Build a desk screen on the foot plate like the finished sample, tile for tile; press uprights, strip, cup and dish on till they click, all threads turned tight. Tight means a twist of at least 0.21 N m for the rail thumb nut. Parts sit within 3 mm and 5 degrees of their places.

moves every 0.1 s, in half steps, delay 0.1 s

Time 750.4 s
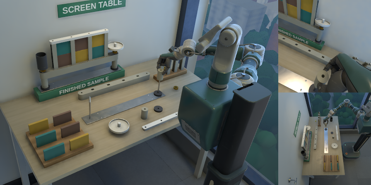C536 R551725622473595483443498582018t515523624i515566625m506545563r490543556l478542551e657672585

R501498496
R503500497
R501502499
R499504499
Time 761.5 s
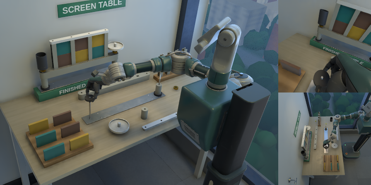C536 R459730559470593480443499582028t516516624i515572625m506545562r490543556l478542551e567684574

R501510499t500511499i501489498
R500510497t500512499i501488498
R500512497t500514498i501486497
R501510499t501516498i502485497
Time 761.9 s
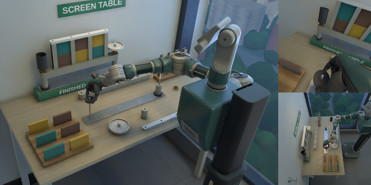C536 R459733559470593480443499582028t516516624i515572625m506545562r490543556l478542551e567685574

R501510499t500511499i501490498
R501510499t501506499i501494499
R500508497t500506499m500499501r499500501
Rl501500501
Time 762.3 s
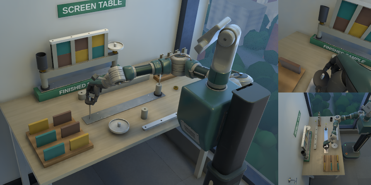C536 R459735559470593481443499582028t516515624i515572625m506545562r490543556l478542551e567686574

R501500499t500508499i500492498
Rt501510499i501491498
R501500499t501512499i501489498
R501516499t501515498i502487497m500501500r500500499l500500499
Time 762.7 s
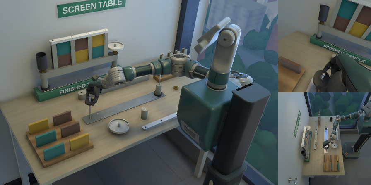C536 R459736559470593480443499582028t516515624i515572625m506544563r489543557l478542552e567687574

R501540499t501516498i502485497
R501566499
R500580497501500501500
R503582497t500515498i501486497
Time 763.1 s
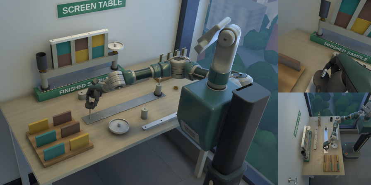C536 R459743559470593480443499582028t516516624i515571625m506545563r490543556l478542551e567691573

R503576497t500510499i501491498m500500499
R503560497503500500500t500506499i501494499
R501542499i501494499m500499500l500500501
R501520499t500508499i501492498r500500501
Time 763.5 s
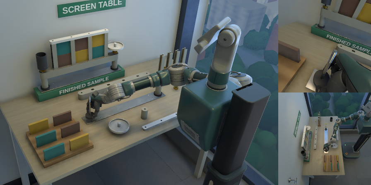C536 R459758559470593481443498582028t516515624i515572625m506545563r490543556l478542551e567699570

Rt500510499i501490498m500500501
Rt500512499i501489498r500501500l501500500
Rt500513498i501487497
Rr500500499l500500499
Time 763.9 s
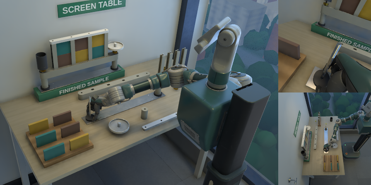C536 R459762559470594482443497582028t516515624i516572625m506545563r490543557l478542552e567700569

Rt500505499i500494499l499500500
R501496499t500499500i501500500r500499500
Rt500499500i500501500l500500501
R501494499t500498500i500502500
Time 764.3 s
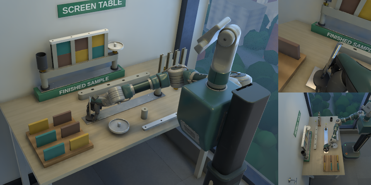C536 R459762559470594482443497582029t516515624i515573625m506545563r490543556l477542551e567700569

R501490499t500498500i500502500
R501482499t500496500i500504500
R516468501500496500500t500493500i500510500m500499505r500498503l501498502
R540452504500492500500t500502500i500503500m500498507r500498506l501499503
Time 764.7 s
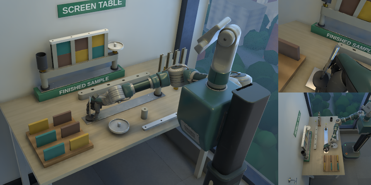C536 R459760559470594482443497582033t516512624i515576625m506545563r490542556l477542552e567699569

R573454510500490500500m500498508r500499506l501498505
R597468513500488497500m500500506r500500503l501500503
R611480515500486497500r500500502l500500503
R614482515500486497500r500500502l500500502
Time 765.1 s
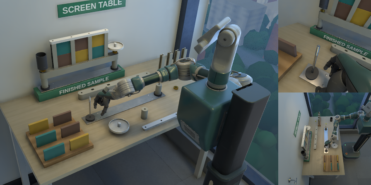C536 R473752561471594480438497578032t516514624i515579625m506543572r490541562l478540556e579694580

R614482515500486497500m500500501
R612482514500486497500r500500502
R614482512500486497500t500501500r500500502l501500501
R612482514500486497500
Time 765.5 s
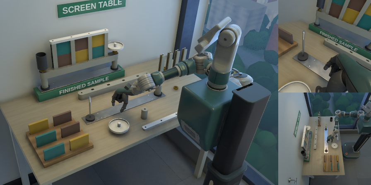C536 R497748564475594478431498572032t515514624i515579625m506544574r490541565l478540558e602689589

R611482515500486497500
R608484512500486497500l500499501
R591486510500488497500
R567490507500492497500
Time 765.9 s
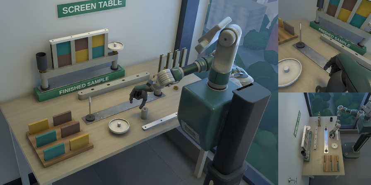C536 R520744567478594476424499565031t516515624i515579625m506543574r490541566l479540559e626684592

R536494503
R511498500500498500500
hold
R500500497
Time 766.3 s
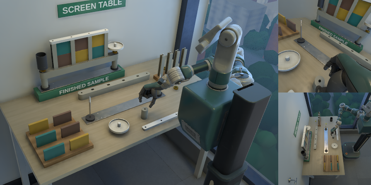C536 R530742568479595475421499562031t516515624i515579625m506543574r490540566l478539560e636681591

hold
R500512497
R499530499
R499544499499498499500
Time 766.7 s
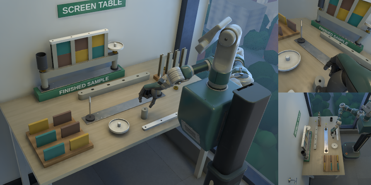C536 R530743568479595475421499562031t516515624i515579625m506543574r490540566l478539560e636682591

R500544497i500499500
R500534497t500505500i500495500
R498522496
R499512499i500495500
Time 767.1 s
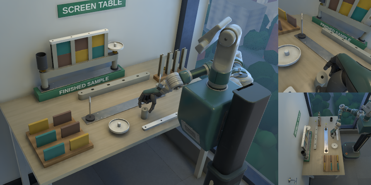C536 R530752568480594474421500561029t516516624i515577625m506543574r490540566l478539560e636686590

R500508497t500504500i500495500
Ri500495500
R500502497t499503500i499495500
Rt499504500i499495500
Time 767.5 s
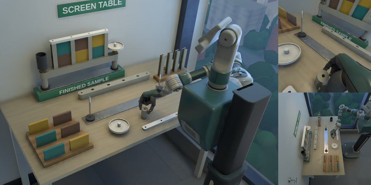C536 R530754568480594474421500561022t516521624i515572625m506543574r490540566l478539560e635688590

Ri500495500
Rt500501500i501498500
Rt501507499i502492498m500500499r500500499l501500499
Rt501514497i502486496m500500497r500500497l501500497
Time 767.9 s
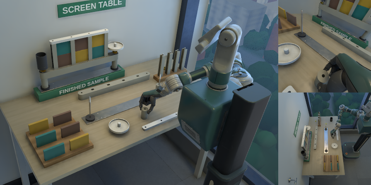C536 R530754568480595474421500561018t515523625i515568626m506543574r490540566l478539560e635688590

R497482497501502501500t502517496i502483495
R494460497m500500497r500500497l501500497
R473442494500504500500t502518495i502483495m500500497r500500497l501501497
R443438488499508499500m500500497
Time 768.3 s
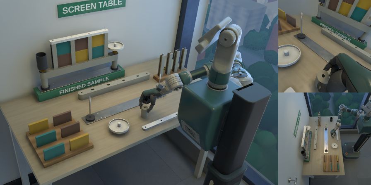C536 R529750568479595475421499562016t515524624i515567625m507544571r490540563l479539557e635686590

R417440484500510500500m500500497r500500497l500500498
R407448483501512499500t502517496m500500497r500500497l500500498e400480508
R406450481501512499500e397476503
R406450481501510501500m500500497r500501497l500501498
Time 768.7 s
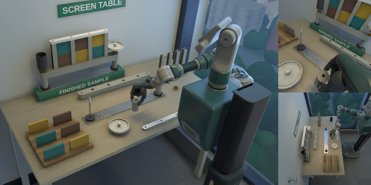C536 R517740567478594475425500566016t515524624i515567625m507544568r490540560l479539554e619682593

R407450483501510501500
R407450483500510500500
R404450483500510500500m500501498r500501499l500501499
R404452483500510500500
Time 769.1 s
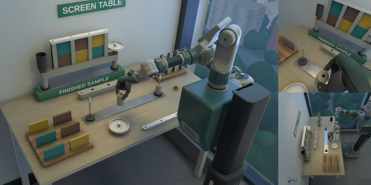C536 R497729564477595478430500572016t515524624i515567625m507544564r490541557l479540552e598678591

R404450483501510501500
R407452483501512501500r499501499
R410452483501512501500
R412456484500512500500
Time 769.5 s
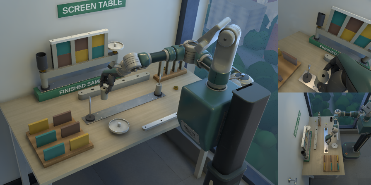C536 R474718560475595479437500577016t515524624i515567625m507545563r490542556l478541551e579672583

R431478486500510500500
R458510489501506501500
R484520496501504501500
R497510500
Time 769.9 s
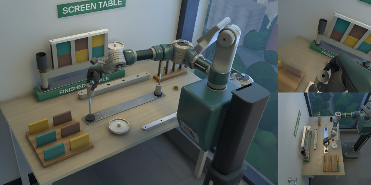C536 R459714558474595481442500581016t515524624i515567625m507545563r490542556l478541551e565670575

hold
hold
hold
R501500499
R501502501500500503500
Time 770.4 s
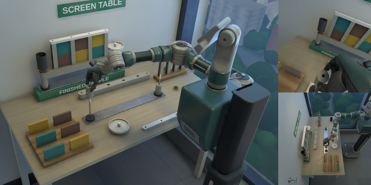C536 R459715558473595482443500582016t515524624i515567625m507545563r490542556l478541551e565671574

R501504501
R503508500
R501510499
R501510499
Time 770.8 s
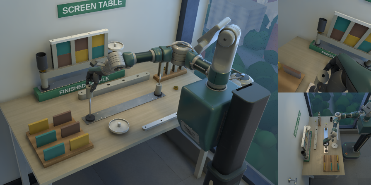C536 R459716558472594482443499582016t515524624i515567625m507545563r490542556l478541551e565671575

R501510499
R501510499
R501510499
R501510499
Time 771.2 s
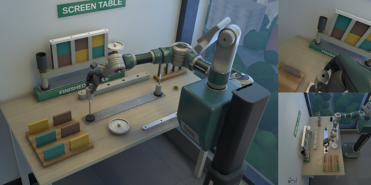C536 R459719558472594482443499582016t515524624i515567625m507545563r490542556l478541551e566673575

R501512499
R500512497
R500510497
R503510497
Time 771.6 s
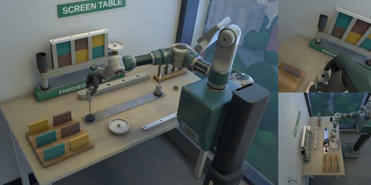C536 R459721559472594482443499582016t515524624i515567625m507545563r490542556l478541551e566674575

R501510499
R501510499
R501508499
R500506500
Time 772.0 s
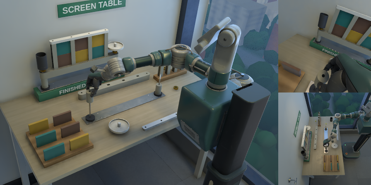C536 R459724559472594482443499582016t515524624i515567625m507545563r490542556l478541551e565675574

R499504499
hold
R501500496
hold
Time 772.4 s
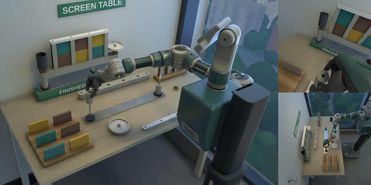C536 R459725559472594482443499582016t516524624i515567625m507545563r490542556l478541551e565676574

R503500497
R504500498
R503502500
R501504499
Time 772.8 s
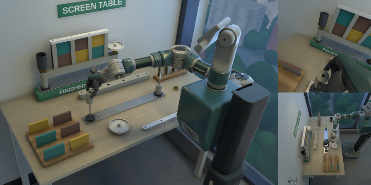C536 R459725558472594482443499582016t516524624i515567625m507545563r490542556l478541551e566676574

R500504497
hold
hold
R501520499
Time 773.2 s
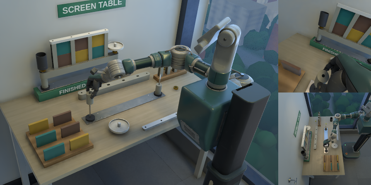C536 R459726558472594482443499582016t516524624i515567625m507545563r490542556l478541551e565676574

R501546499
R501568499e497548492
R500574497e502568489
R500572497t500517495r500501500l500501500e499562486
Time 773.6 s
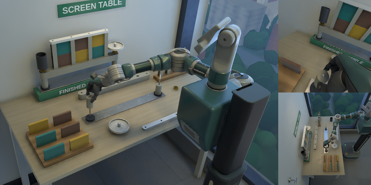C536 R459734559472594482443499582016t516524624i515567625m507545563r490542556l478541551e565682574

R501566499501500499500e497544486
R500546497
R501530499
R501512499
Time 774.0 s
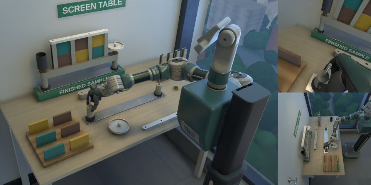C536 R459748558473595482443499582016t515524624i515567625m507545563r490543556l478542551e565692571

hold
R501500499
hold
Rt502517496i502487497
Rt502512498i502491499m500499504
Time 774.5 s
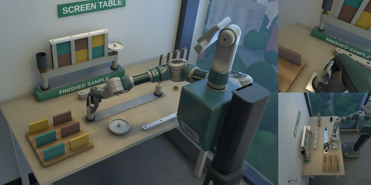C536 R459750558473595482443499582016t514524624i515567625m507545563r490543556l478542551e565693571

Rt501498502i502506502m499498521r500499501l500499500
Rt501480503i503524502m498515550r500498504l501498502
Rt499468500i507534499m497547557r501497505l500499503
Rt500471498i506529497m499557540r500499505l501498507
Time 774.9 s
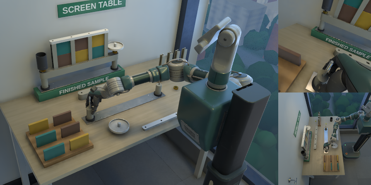C536 R459750559473595482443499582035t515514627i517583628m505546599r490541558l478541552e565692571

Rt500480496i506516496m500548520
Rm502541509r500500502
Ri501503499m502517499r500500502l500500502
Rm501508499r500500502
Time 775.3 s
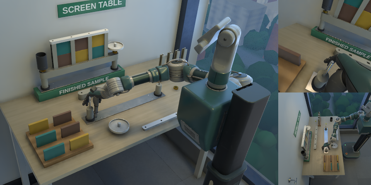C536 R459750559473595482443499582096t515489624i524603625m505598626r490541563l479539558e565693571

R504490498t500503501i500498500m500495500r500500503
R501472499t500509501i500491501m500488500
R503454506501500499500t500511501i500488500m500488500
R511454532504500496500t500512500i500492499m500488500
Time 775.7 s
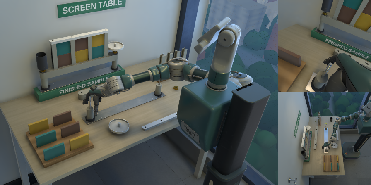C536 R459748559473595482443499582093t515491624i523600626m506600625r490540566l478539559e565691571

R524466563507500490500t500511500i500492499m500488500
R532488586508502488500t500512500i500489500m500489500
R535502595508502491500t500505500i500496500m500499500
R537510596508500491500t500510500i500495500m500497500r500500498l501500499
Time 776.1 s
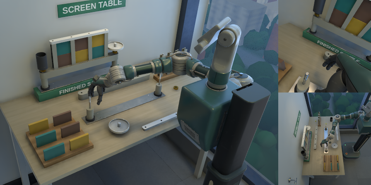C536 R463741570479597486443499582064t515506624i523587625m506585625r490540566l478539559e569685576

R537510596508500491500t500503500r500499500l501500500
R537512596508500491500t500504500i500497500m500496500r500500499
R537512596508502491500t501510499i500493500m500493499r500500498l500500498
R535510598509502490500t500499500i500499500m500499500r500500501l500500501
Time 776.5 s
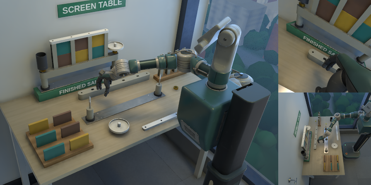C536 R471743591485598491443499582054t515513624i523582625m506582625r490540565l479539559e576684580

R534510596509500490500m500501500
R537510596509500490500
R535510595508502491500
R534510593508502491500m500501500
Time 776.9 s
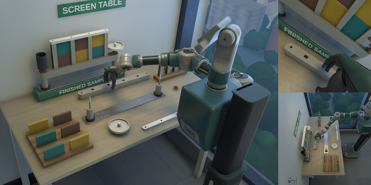C536 R481746615493600498444498583053t515513624i523581625m506581625r490540566l479539560e579683582

R532510586508502491500
R525508567508500494500
R517504543506500497500
R508502518
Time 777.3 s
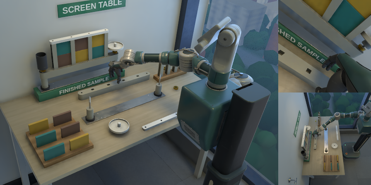C536 R486748631498600502444497583054t515512624i523581625m506582625r490540566l479539560e579684582

hold
hold
hold
hold
hold
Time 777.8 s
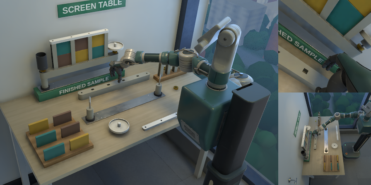C536 R487748634498600503444496583054t515512624i523581625m506582625r490540566l479539560e578684582

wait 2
R500514494
R501532493
R503544494
R503542497t500503500i500497500m500497500
R500532497t500505500i500495500m500495500
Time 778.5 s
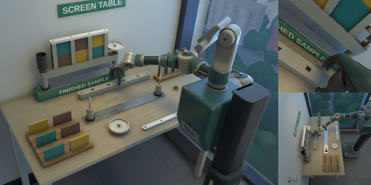C536 R487754633498600503444496583054t515512624i523581625m506582625r490540566l479539560e578687581

R500518497t500505500
R500508497t500505500i500495500m500495500
R501504496t500504500i500495500m500495500
R501502496t500504500i500495500m500495500
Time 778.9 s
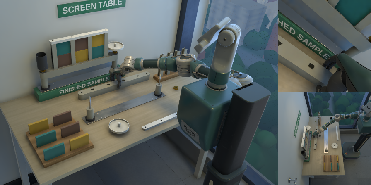C536 R487759633498600503444496583044t515517624i523576625m506576625r490540566l479539560e576690579

Rt500504500i501500500m501500500
Ri500499500m500499500
Rt501511498i499495499m500495499r500501498l500500498
R500500497t501517496i499490498m499491497r500500497
Rt501519495i499489498m500490497r500500497l501500497
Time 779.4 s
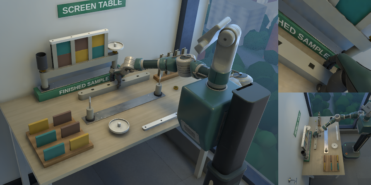C536 R488760633498600503444496583039t515520625i524574626m506574625r490540566l479539560e576690579

R501496496t501520495i499488498m500489497r500500497
R501474496r500500497l501500497
R502448489r500500497
R510424466500500500500t502520495m499490497r500500497l500500498
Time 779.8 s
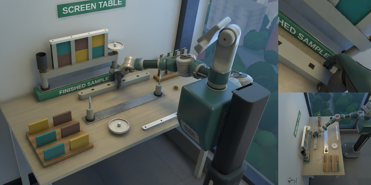C536 R488759633499600503444497583037t515521624i524573625m507573625r490540562l479539556e577690580

R522416441r500500497l500500498e554458533
R529418427
R531422419r500501498l500501498
R530428417500498500500
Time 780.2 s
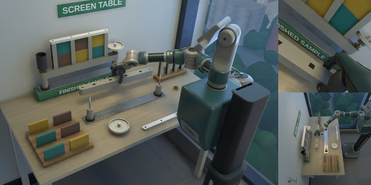C536 R491743623498600503444496583037t515521624i524573626m506573625r491540559l479539553e587681587

R530428417
R530428417r499501499l500501499
R530426417
R530428417
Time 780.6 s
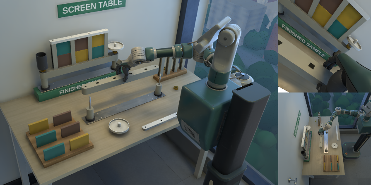C536 R497731608498600504444496583037t515521624i524573626m506573625r491541558l479540552e596672590

R528436422499498499500r500501499l500501499
R520470443
R511502464
R505512483
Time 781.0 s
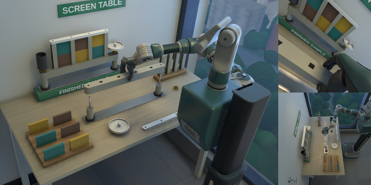C536 R504718591498600504443496582037t516521624i524573626m506573625r490542556l478542551e599666591

hold
hold
R500496497
hold
hold
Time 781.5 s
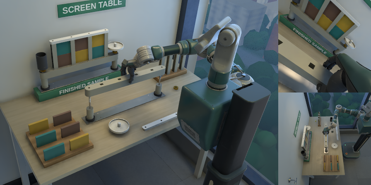C536 R504720589498600503443497582037t516521624i524573626m506573625r490542556l478542551e599667591

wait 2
R499500499
R499504499501498499500
R500506497
R500508497
